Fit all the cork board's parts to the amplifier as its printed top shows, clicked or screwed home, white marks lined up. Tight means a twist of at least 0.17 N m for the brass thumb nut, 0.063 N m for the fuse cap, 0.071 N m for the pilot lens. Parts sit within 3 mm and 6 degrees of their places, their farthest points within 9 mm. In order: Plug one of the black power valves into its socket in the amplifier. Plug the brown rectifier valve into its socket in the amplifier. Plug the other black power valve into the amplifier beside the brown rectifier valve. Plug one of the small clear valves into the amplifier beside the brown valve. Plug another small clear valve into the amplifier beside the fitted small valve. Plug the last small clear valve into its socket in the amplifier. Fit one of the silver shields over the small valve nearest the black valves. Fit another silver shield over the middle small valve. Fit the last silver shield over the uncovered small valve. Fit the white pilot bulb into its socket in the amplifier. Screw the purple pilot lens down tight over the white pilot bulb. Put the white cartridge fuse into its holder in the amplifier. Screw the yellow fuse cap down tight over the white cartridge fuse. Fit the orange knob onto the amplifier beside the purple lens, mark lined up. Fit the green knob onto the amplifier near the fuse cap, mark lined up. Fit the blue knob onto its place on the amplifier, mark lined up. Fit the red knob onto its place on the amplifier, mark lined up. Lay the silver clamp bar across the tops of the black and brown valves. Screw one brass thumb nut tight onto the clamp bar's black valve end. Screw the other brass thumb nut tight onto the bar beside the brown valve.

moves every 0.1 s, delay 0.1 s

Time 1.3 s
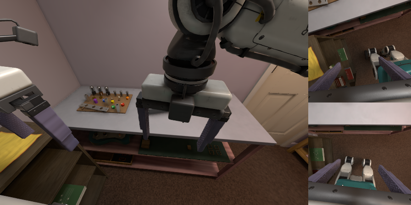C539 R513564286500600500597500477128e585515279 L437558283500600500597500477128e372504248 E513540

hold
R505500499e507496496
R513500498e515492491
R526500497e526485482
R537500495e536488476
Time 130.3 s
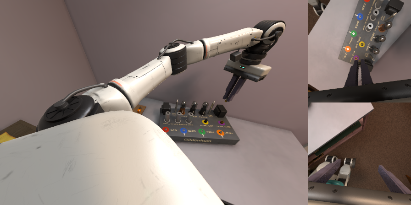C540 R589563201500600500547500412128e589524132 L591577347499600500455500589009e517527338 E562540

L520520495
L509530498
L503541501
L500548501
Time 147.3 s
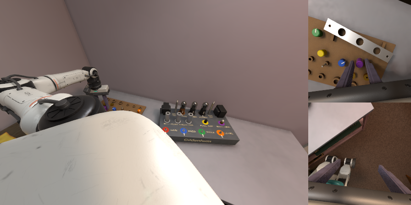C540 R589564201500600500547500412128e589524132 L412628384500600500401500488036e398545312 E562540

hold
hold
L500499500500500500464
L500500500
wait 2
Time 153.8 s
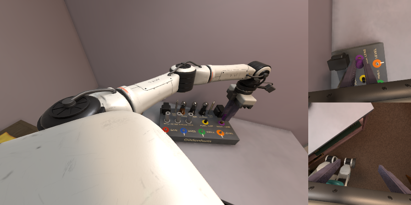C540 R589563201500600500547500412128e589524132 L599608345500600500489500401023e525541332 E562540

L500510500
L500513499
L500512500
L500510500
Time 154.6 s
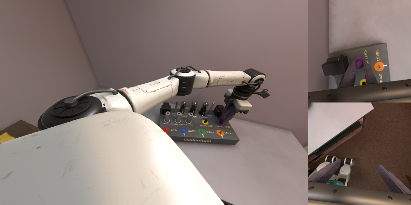C540 R589563201500600500547500412128e589524132 L599615345500600500489500401023e525545332 E562540

L500501500500518500500
L500501500500532500500
L500501501500546500500
L500501501500552500500
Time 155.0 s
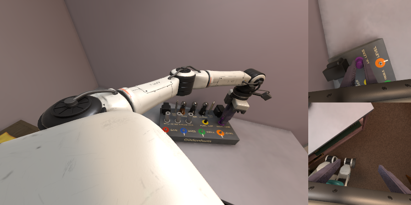C540 R589563201500600500547500412128e589524132 L599615345500600500463500407023e525545332 E562540

L500501501500553499500
L500501501500553499500
L500501501500552500500
L500501501500552500500
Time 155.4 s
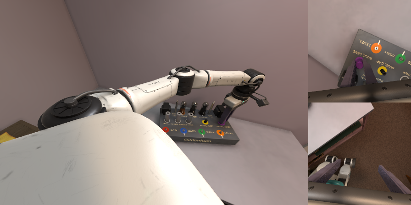C540 R589563201500600500547500412128e589524132 L598615345500600500404500471023e525544332 E562540

L500501501500553500500
L500501501500553500500
L500501501500552500500
L501501501500552500500
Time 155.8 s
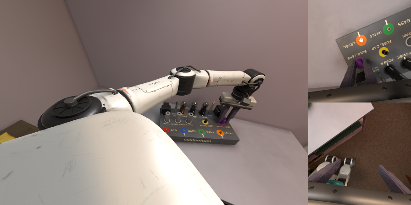C540 R589563201500600500547500412128e589524132 L598615345500600500413500549023e525544332 E562540

L501501501500552500500
L501501501500552499500
L501500501500553499500
L501500501500553500500
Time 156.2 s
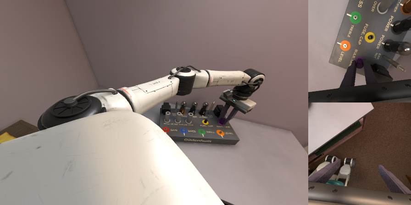C540 R589563201500600500547500412128e589524132 L598615345500600500474500596023e525544332 E562540

L501500501500552500500
L501500500500552499500
L501500500500553499500
L501500500500553500500
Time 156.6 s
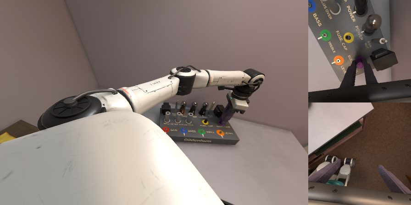C540 R589563201500600500547500412128e589524132 L598615345500600500551500586023e525544332 E562540

L501500500500552500500
L501500500500552499500
L501500500500553499500
L501500500500553500500
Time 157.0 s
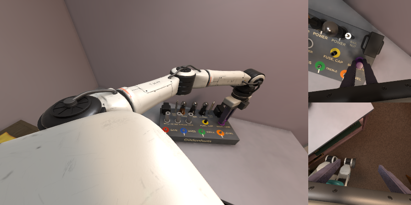C540 R589563201500600500547500412128e589524132 L598615345500600500597500523023e525544332 E562540

L500500500500552500500
L500500500500552499500
L500500500500552500500
L500500500500552500500
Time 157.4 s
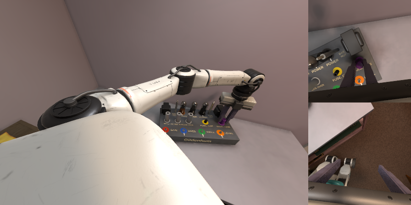C540 R589563201500600500547500412128e589524132 L598615345500600500589500455023e525544332 E562540

L500500500500549500510
L500500500500531500507
L500499500500511500500
hold
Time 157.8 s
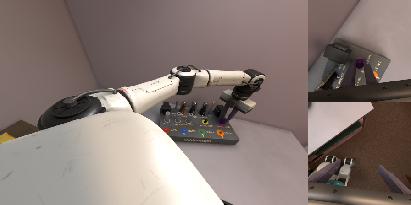C540 R589563201500600500547500412128e589524132 L598615345500600500542500409029e525544332 E562540

hold
hold
hold
hold
L500500500500496500500
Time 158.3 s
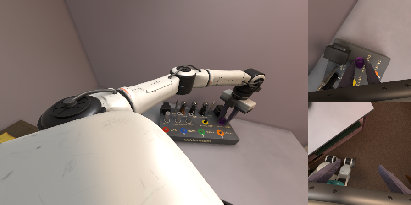C540 R589563201500600500547500412128e589524132 L598615345500600500542500409030e525543332 E562540

L500501500500477500500
L500501500500457500500
L500500500500448500500
L500500500500447500500
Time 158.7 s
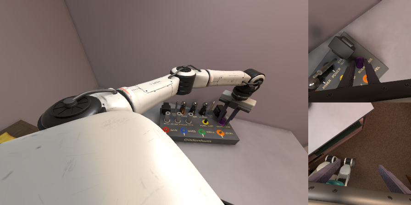C540 R589563201500600500547500412128e589524132 L598615345500600500583500444030e525544332 E562540

L500500500500447500500
L500500500500446500500
L500500500500446500500
L500500500500446500500
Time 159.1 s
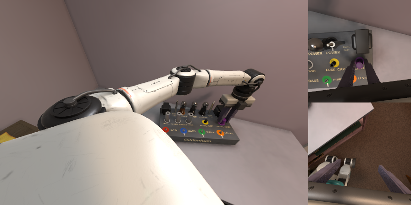C540 R589563201500600500547500412128e589524132 L598615345500600500597500522030e525544332 E562540

L500500500500447500500
L500500499500447500500
L500500499500446500500
L500500500500446500500
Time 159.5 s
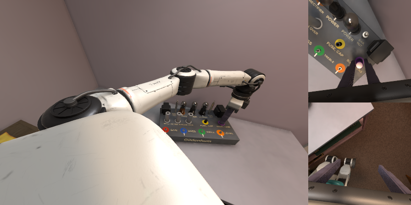C540 R589563201500600500547500412128e589524132 L598615345499600500550500586030e525544332 E562540

L500500500500446499500
L500500500500447499500
L500500501500447500500
L500500501500446500500
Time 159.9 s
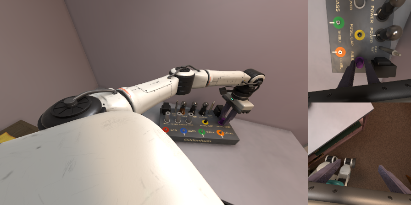C540 R589563201500600500547500412128e589524132 L599615345500600500472500596030e525544332 E562540

L500500500500446500500
L500500500500446500500
L500500500500446500500
L500500500500447500500
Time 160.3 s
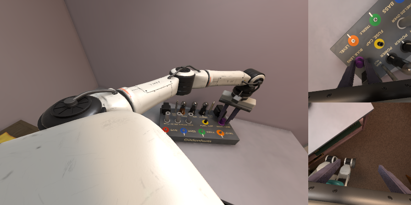C540 R589563201500600500547500412128e589524132 L599615345500600500410500545030e525544332 E562540

L500500500499447500500
L500500500499446500500
L500500500500446501500
L500500500500446501500
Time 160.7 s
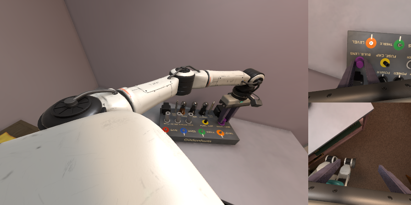C540 R589563201500600500547500412128e589524132 L599615345500600500403500475030e525545332 E562540

L500500499500447500500
L499500500500447500500
L500500500500446500500
L500500500500449500470
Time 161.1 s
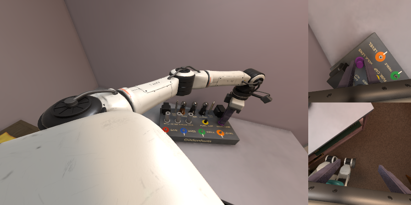C540 R589563201500600500547500412128e589524132 L599615345500600500452500412030e525545332 E562540

L500501500500467500500
L500500500500486500500
L500500500
hold
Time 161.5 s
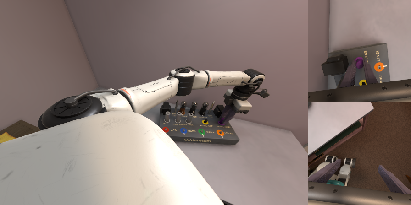C540 R589563201500600500547500412128e589524132 L599615345500600500491500400023e525545332 E562540

hold
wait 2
L500500500500508500500
L500501500500518500500
L500501500500532500500
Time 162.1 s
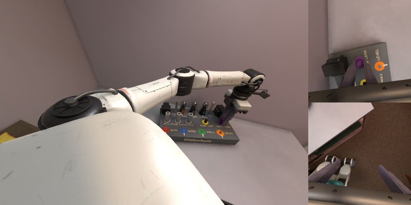C540 R589563201500600500547500412128e589524132 L599615345500600500478500402023e525545332 E562540

L500501501500545500500
L500501501500550500500
L500501501500551500500
L500501501500552500500
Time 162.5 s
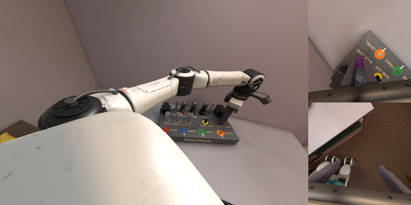C540 R589563201500600500547500412128e589524132 L599615345500600500419500441023e525545332 E562540

L500501501500552500500
L500501501500552500500
L500501501500552500500
L500501501500551500500
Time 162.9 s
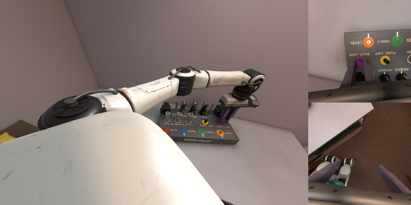C540 R589563201500600500547500412128e589524132 L598615345500600500401500517023e525545332 E562540

L500501501500551499500
L501501501500552499500
L501501501500552500500
L501501501500552499500
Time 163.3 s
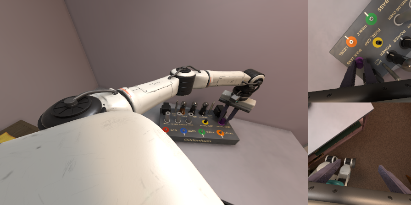C540 R589563201500600500547500412128e589524132 L598616345499600500442500582023e525544332 E562540

L501501501500552499500
L501501501500552499500
L501500501500552499500
L501500500500552499500
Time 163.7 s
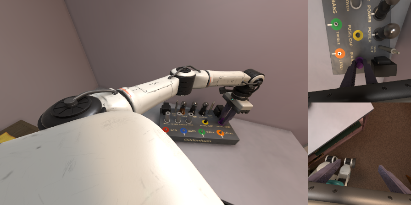C540 R589563201500600500547500412128e589524132 L598616345500600500517500598023e525544332 E562540

L501500500500551499500
L501500500500551500500
L501500500500552500500
L501500500500552499500
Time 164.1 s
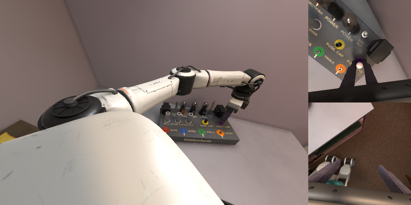C540 R589563201500600500547500412128e589524132 L598616345500600500576500565023e525544332 E562540

L501500500500552500500
L501500500500552500500
L500500500500552500500
L500500500500552500500
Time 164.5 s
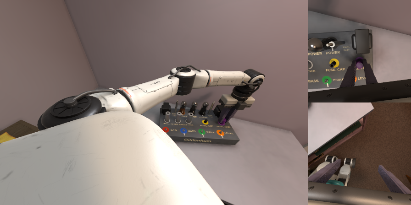C540 R589563201500600500547500412128e589524132 L598616345500600500598500482023e525544332 E562540

L500500500500548500500
L500500500500530500500
L500500500500511500500
hold
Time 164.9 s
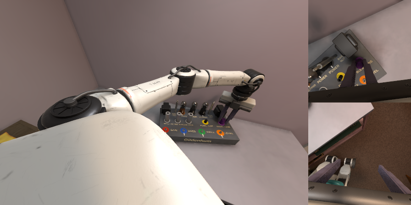C540 R589563201500600500547500412128e589524132 L598616345500600500581500441023e525544332 E562540

hold
L500500500500501500510
L500500500500501500508
hold
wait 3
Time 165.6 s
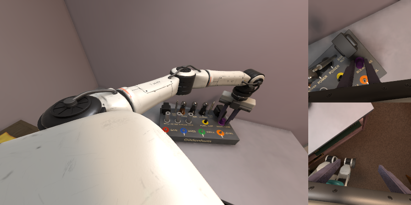C540 R589563201500600500547500412128e589524132 L599616345500600500580500440031e525544332 E562540

hold
hold
L500493500
L500484500
L500471500500499500500
